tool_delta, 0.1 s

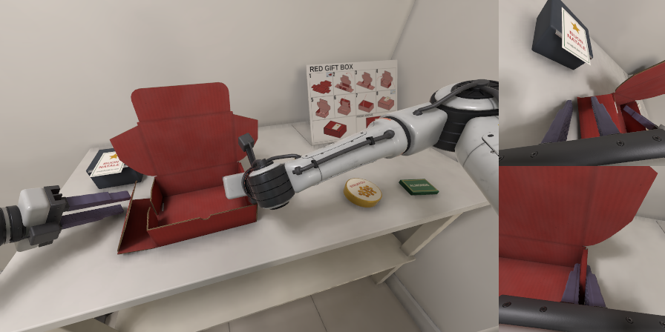R -22 377 404, -22 64 74, 96 0 29, 9. L -329 373 312, 49 52 70, 58 -80 18, 42. Base. Head -16 39. Camera 410, 0 63 78, 100 0 0

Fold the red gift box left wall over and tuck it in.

R496498503501500500499 L495511509495502496501 B500500500
